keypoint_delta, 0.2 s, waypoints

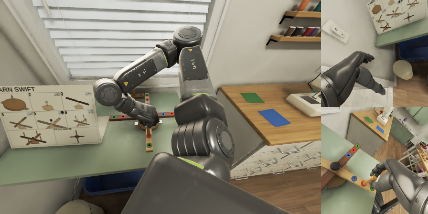R -41 393 309, 2 100 6, 99 -3 11, 11, tips 15 33 124, 24 58 125, 6 60 125, -10 42 56, -22 42 51. L -481 343 -166, 1 100 0, 61 0 -79, 96, tips 15 12 123, 21 -106 124, 4 -106 125, -13 -107 122, -28 -104 102. Base. Head -62 43. Camera 1384, 3 69 72, 100 -4 0

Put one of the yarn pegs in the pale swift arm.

R500499501511501500489501498t499500500i500499500m500499500r500500500l501499501 L500500500500500501500500501 B500500500
